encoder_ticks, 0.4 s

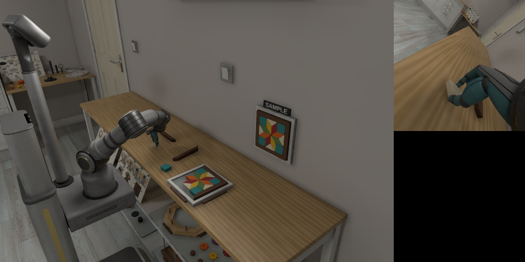R joints 58 50 82 116 -20 40 -58, 413 157 39, 0 4 -100, 11 99 4, 12, tips 13 21 105, 13 55 105, 5 37 56. Torso joints 439. Base. Camera -152 -1101 764, 50 75 -44, 82 -57 -5
2713,2622,2978,3371,1819,2501,1389,12,13,21,105,13,55,105,5,37,56,439,0,0,2048

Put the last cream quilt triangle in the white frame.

2872,2651,3048,3359,1827,2629,1303,0,14,29,103,14,49,104,5,37,55,440,0,0,2048
